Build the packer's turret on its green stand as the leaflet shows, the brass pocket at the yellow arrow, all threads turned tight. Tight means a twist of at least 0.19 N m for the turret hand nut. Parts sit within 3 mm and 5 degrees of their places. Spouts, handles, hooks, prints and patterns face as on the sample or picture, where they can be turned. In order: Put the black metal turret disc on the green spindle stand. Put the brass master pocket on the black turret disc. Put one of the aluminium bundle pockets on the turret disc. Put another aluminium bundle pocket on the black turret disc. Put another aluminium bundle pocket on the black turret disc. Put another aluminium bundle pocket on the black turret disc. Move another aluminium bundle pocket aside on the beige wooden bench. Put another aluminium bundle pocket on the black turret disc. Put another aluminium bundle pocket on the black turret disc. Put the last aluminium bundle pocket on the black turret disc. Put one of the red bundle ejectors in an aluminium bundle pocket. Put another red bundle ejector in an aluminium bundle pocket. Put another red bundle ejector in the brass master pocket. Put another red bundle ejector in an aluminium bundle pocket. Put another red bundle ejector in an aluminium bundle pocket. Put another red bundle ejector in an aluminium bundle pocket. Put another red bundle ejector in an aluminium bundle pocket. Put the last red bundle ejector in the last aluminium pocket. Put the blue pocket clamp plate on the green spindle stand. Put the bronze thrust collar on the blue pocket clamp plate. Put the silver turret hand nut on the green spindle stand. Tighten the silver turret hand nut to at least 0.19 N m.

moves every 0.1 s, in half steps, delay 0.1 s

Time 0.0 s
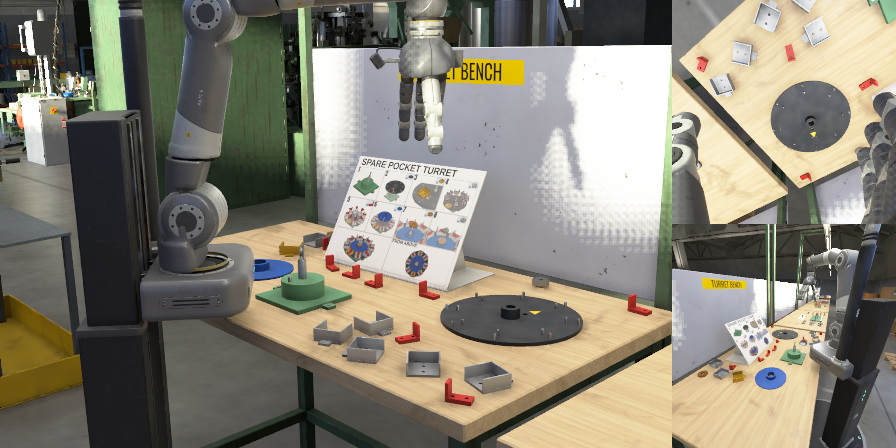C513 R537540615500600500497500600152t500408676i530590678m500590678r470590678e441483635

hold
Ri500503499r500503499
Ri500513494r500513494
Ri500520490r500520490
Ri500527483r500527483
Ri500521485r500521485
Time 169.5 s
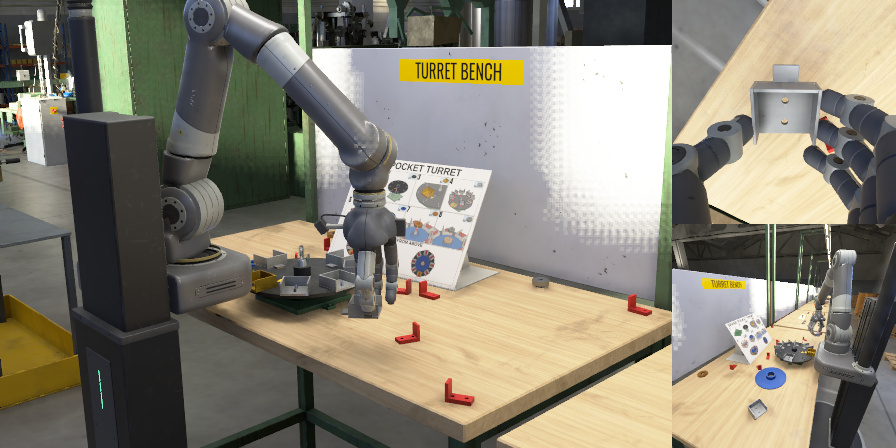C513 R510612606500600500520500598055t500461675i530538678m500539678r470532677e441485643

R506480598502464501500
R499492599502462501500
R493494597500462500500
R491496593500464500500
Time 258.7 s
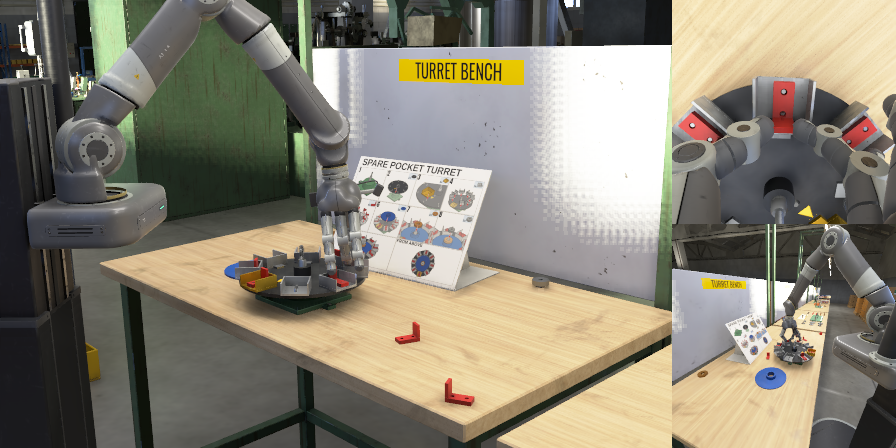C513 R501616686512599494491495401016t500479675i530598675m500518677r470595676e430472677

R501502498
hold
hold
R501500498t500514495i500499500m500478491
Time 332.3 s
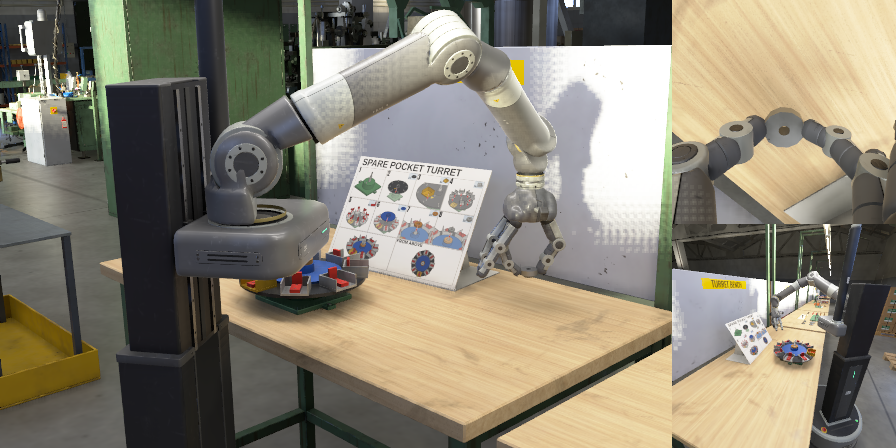C513 R597619664501600500400501500031t500472675i530607671m500526677r470595676e542499599

R415480437499490502500
R408480447498490504500i500500499
R400480458498490504500i500497502e456446463
R398478468499490502500i500494503
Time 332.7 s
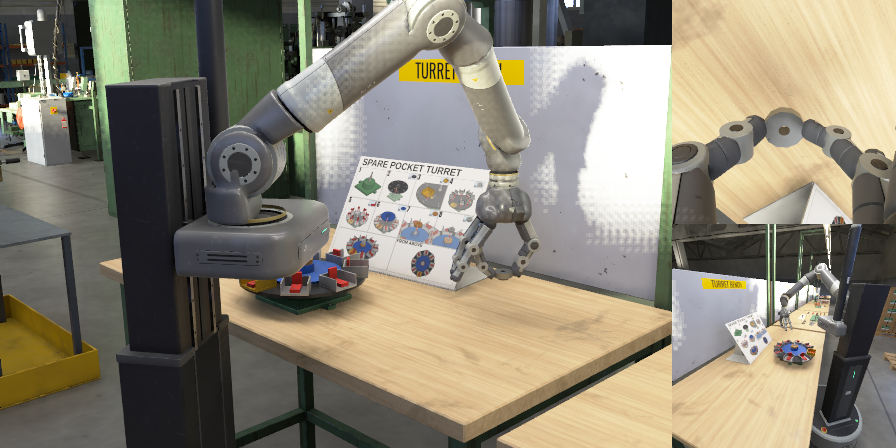C513 R579615650501600500400501493031t500472675i530607671m500526677r470595676e533484587

R397478475499490502500
R396478481499490502500
R394478489499490502500i500496502
R394478493499490502500
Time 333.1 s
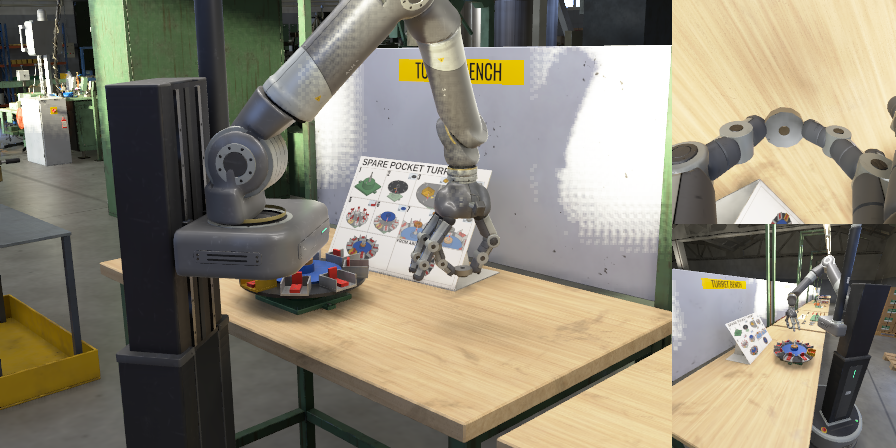C513 R556611644501600500401501485031t500472675i530601674m500526677r470595676e521472582

R394478498499490502500i500496502
R394478502501490503500
R394478509501490503500
R395478516499490502500
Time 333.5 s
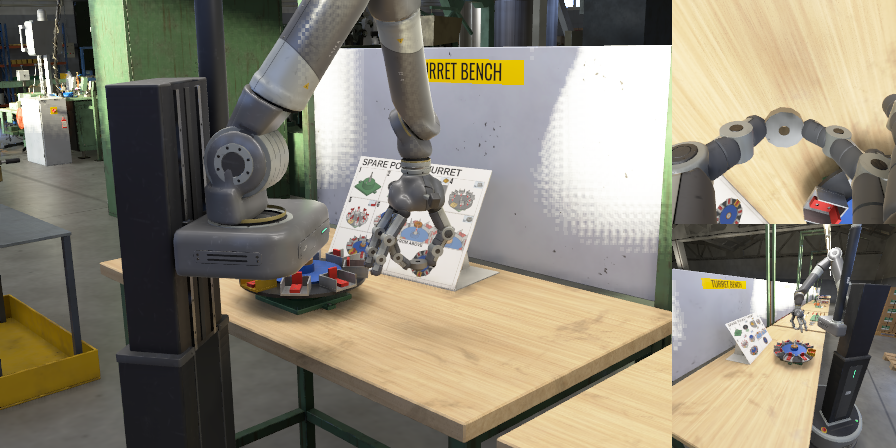C513 R533606643501600500403501478031t500472675i530597676m500526677r470595676e507462583

R397478526499488502500
R400480536501488503500
R404480547501490503500
R410480558501492503500
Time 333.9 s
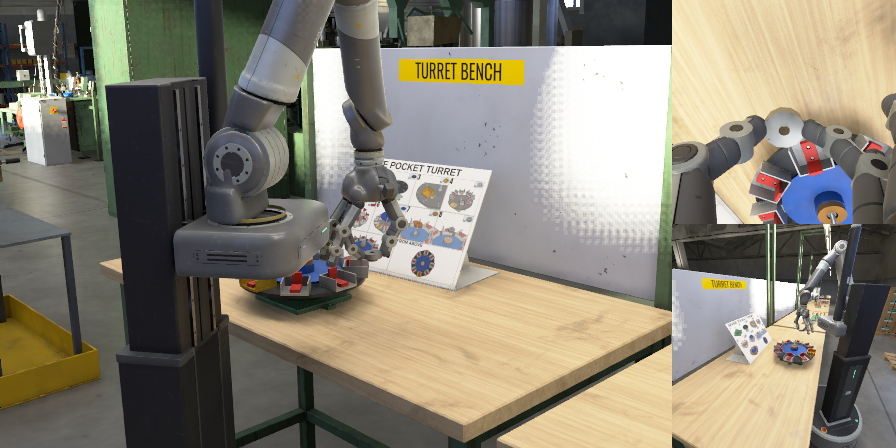C513 R510601648501600500405501470031t500472675i530597676m500526677r470595676e494455588

R417482571501492503500
R427486582501490503500
R436488587501492503500e541522553
R444492588501492503500e543526558
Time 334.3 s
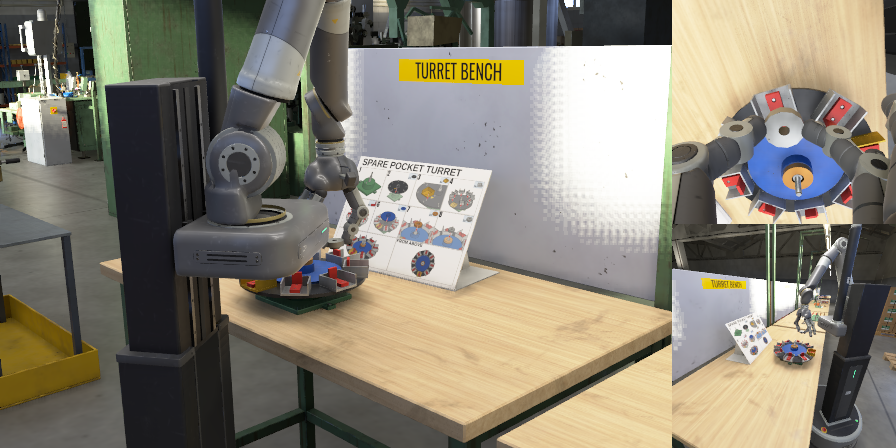C513 R492598662501600500407501464031t500472675i530597676m500526677r470595676e491454597

R448496584501494503500
R448502579502494501500
R456508568502494501500
R468516553
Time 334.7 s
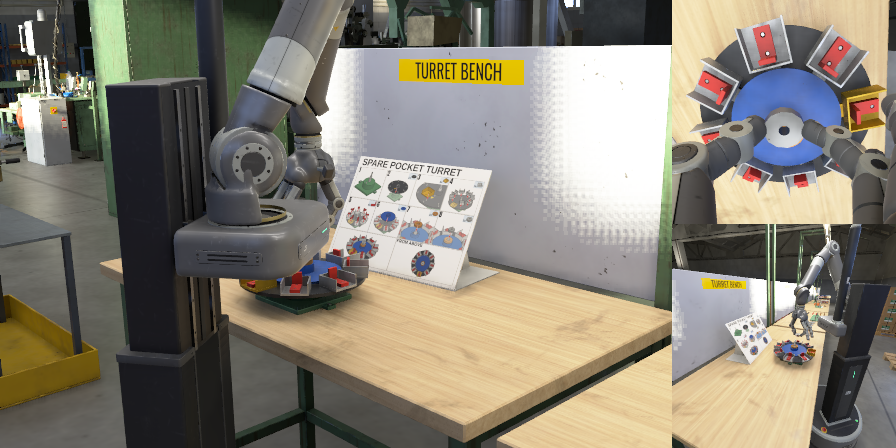C513 R480597680501600499409500459031t500472675i530597676m500526677r470595676e498460611

R479520534
R488522516
R496514505
hold
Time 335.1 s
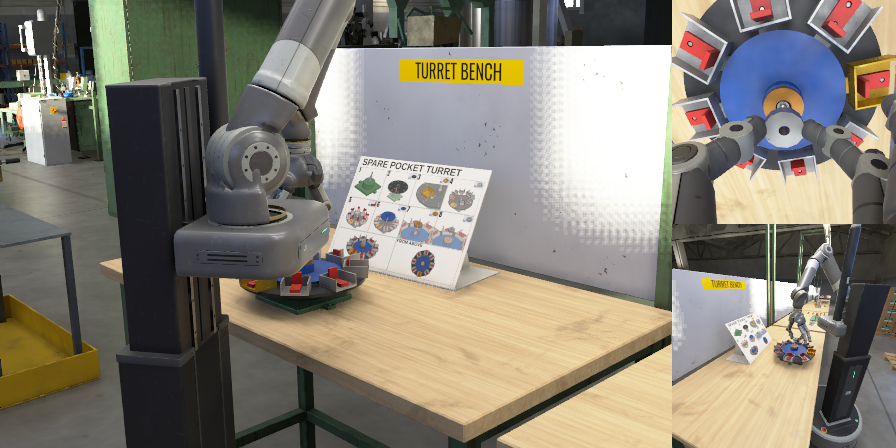C513 R474602688500600499409500458031t500472675i530597676m500526677r470595676e501465622

hold
R498498499500498500500
hold
hold
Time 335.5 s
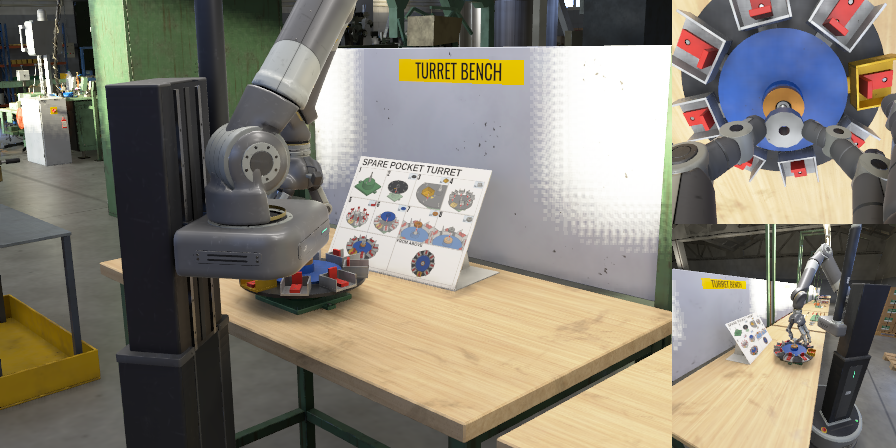C513 R474602688500600500410500457031t500472675i530597676m500526677r470595676e501465622

hold
R502500501
R504500502
R503504499
R501508498
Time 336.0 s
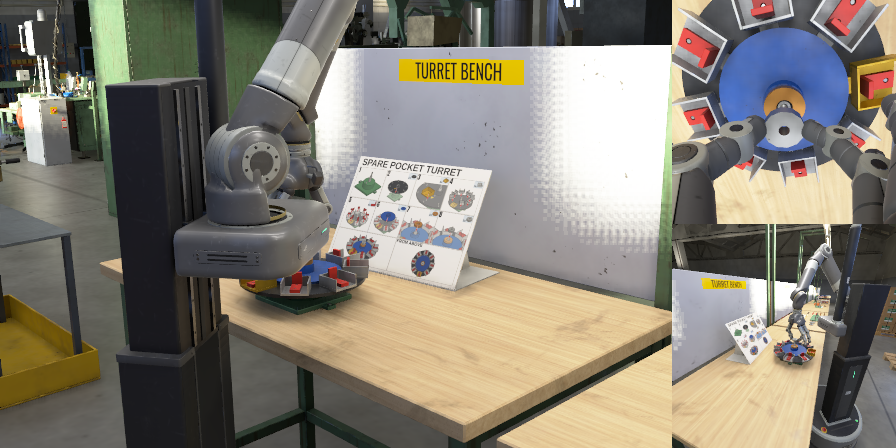C513 R475603688500600500410500457031t500472675i530597676m500526677r470595676e501465622

R498510499
R500510500
R500510500
R500510500
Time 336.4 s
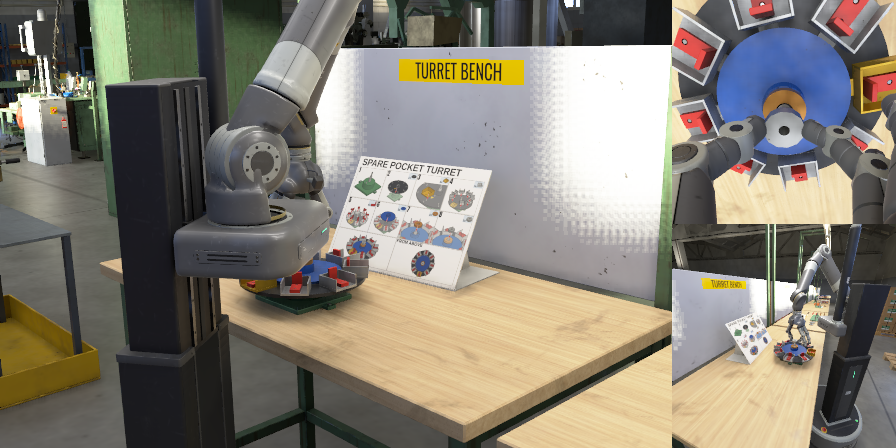C513 R475605688500600500410500457031t500472675i530597676m500526677r470595676e502466624

R500510500
R500510500
R501510498
R499510497
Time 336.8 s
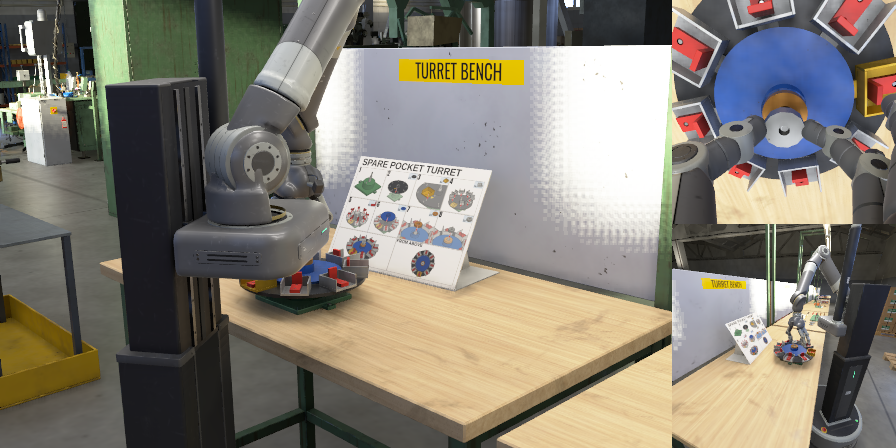C513 R475607688500600500410500457031t500472675i530597676m500526677r470595676e503467625

R498510499
R500510500
R500510500
R500506500
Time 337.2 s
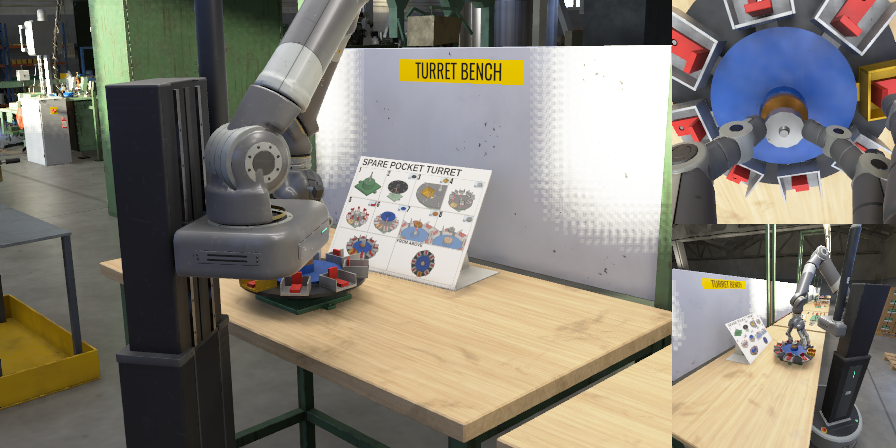C513 R475610688500600500410500457031t500472675i530597676m500526677r470595676e503468627

R500500500
R500500500
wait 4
R500500500500502500500
R500500500500512500500t500517494i500498500m500474490
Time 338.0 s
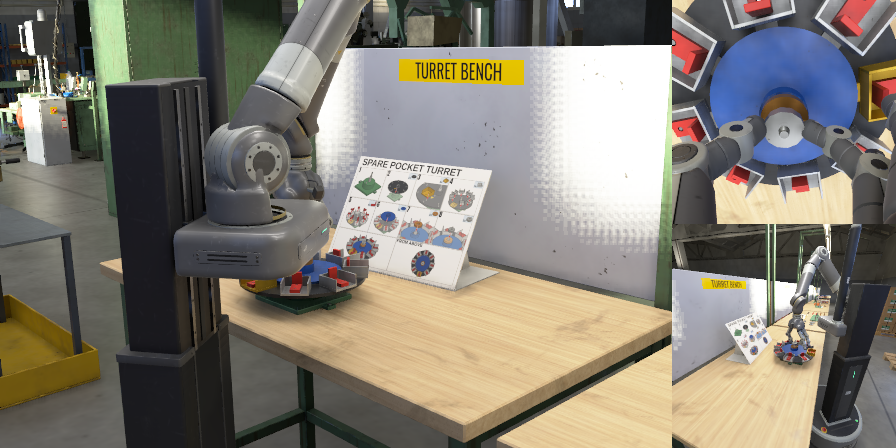C513 R475610688500600500410500457031t500472675i530597676m500526677r470595676e503469627

R500502500500528500500t500515495m500476491
R500502500501560498500i500499500m500477492
R500502500501590498500t500514496m500478492
R500502500500604500500
